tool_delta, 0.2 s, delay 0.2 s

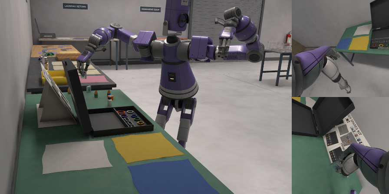R -389 359 1813, -15 98 10, -49 1 -87, 7, tips 15 33 124, 24 56 125, 7 54 125, -10 43 55. L 395 172 1470, 0 100 0, 41 0 91, 96, tips 15 12 123, 21 -106 124, 4 -106 125, -13 -107 122. Base. Camera 556, 1 27 96, 100 -3 0

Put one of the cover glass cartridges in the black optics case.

R575523502504499510493t499513496i499496499m499490495r500500500 L500500500 B500500500
